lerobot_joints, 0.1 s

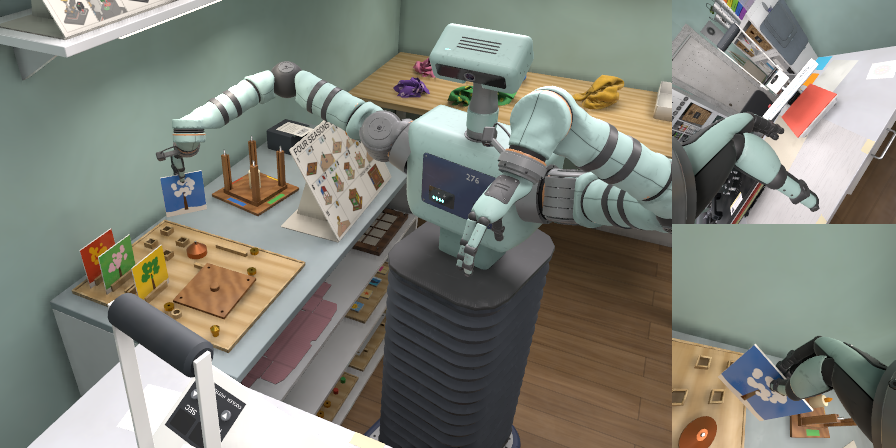R joints 53 107 -67 86 -140 103 -102, 332 -690 220, 0 -2 -100, -36 -93 1, 0, tips 13 33 104, 20 45 105, 4 43 105. L joints 114 80 -65 97 131 -113 82, 471 260 512, 0 0 -100, -100 0 0, 81, tips 13 10 103, 18 -89 104, 3 -90 105. Torso joints 307. Base. Camera 1154 582 1036, -63 -55 -55, -66 75 0
{"right_j1.pos": 53.5, "right_j2.pos": 107.0, "right_j3.pos": -66.7, "right_j4.pos": 86.4, "right_j5.pos": -140.5, "right_j6.pos": 103.4, "right_j7.pos": -102.1, "right_grip.pos": 0, "right_thumb_x.pos": 12.8, "right_thumb_y.pos": 33.3, "right_thumb_z.pos": 104.3, "right_index_x.pos": 20.1, "right_index_y.pos": 44.7, "right_index_z.pos": 105.0, "right_middle_x.pos": 4.1, "right_middle_y.pos": 43.5, "right_middle_z.pos": 105.2, "left_j1.pos": 114.0, "left_j2.pos": 79.7, "left_j3.pos": -65.0, "left_j4.pos": 96.6, "left_j5.pos": 131.1, "left_j6.pos": -113.3, "left_j7.pos": 81.7, "left_grip.pos": 100, "left_thumb_x.pos": 12.7, "left_thumb_y.pos": 10.3, "left_thumb_z.pos": 103.3, "left_index_x.pos": 17.8, "left_index_y.pos": -89.0, "left_index_z.pos": 104.3, "left_middle_x.pos": 3.4, "left_middle_y.pos": -89.5, "left_middle_z.pos": 105.2, "t1.pos": 307.3, "forward.pos": 0.0, "left.pos": 0.0, "turn_left.pos": 0.0}

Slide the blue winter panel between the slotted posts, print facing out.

{"right_j1.pos": 52.3, "right_j2.pos": 111.9, "right_j3.pos": -67.2, "right_j4.pos": 85.6, "right_j5.pos": -139.5, "right_j6.pos": 113.3, "right_j7.pos": -99.7, "right_grip.pos": 0, "right_thumb_x.pos": 13.9, "right_thumb_y.pos": 45.4, "right_thumb_z.pos": 99.3, "right_index_x.pos": 18.2, "right_index_y.pos": 38.7, "right_index_z.pos": 102.1, "right_middle_x.pos": 4.2, "right_middle_y.pos": 36.0, "right_middle_z.pos": 101.3, "left_j1.pos": 114.0, "left_j2.pos": 79.6, "left_j3.pos": -65.0, "left_j4.pos": 96.6, "left_j5.pos": 131.0, "left_j6.pos": -113.3, "left_j7.pos": 81.6, "left_grip.pos": 100, "left_thumb_x.pos": 12.7, "left_thumb_y.pos": 10.3, "left_thumb_z.pos": 103.3, "left_index_x.pos": 17.8, "left_index_y.pos": -89.0, "left_index_z.pos": 104.3, "left_middle_x.pos": 3.4, "left_middle_y.pos": -89.5, "left_middle_z.pos": 105.2, "t1.pos": 307.3, "forward.pos": -0.1, "left.pos": -0.1, "turn_left.pos": 0.0}
